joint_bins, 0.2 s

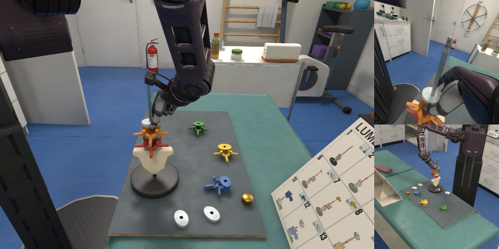R joints -3 111 -54 121 -18 38 89, 200 -293 219, -38 26 -88, 57 82 0, 27, tips 13 12 105, 12 67 105, 5 37 62, -8 35 54, -18 33 49. Torso joints 697. Base. Camera -80 -731 525, 57 63 -53, 75 -67 2

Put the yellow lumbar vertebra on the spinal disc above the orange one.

131 133 127 131 131 130 128 88 128 128 128 128 128 128 128 128 128 128 128 128 128 128 128 128 128 128 128
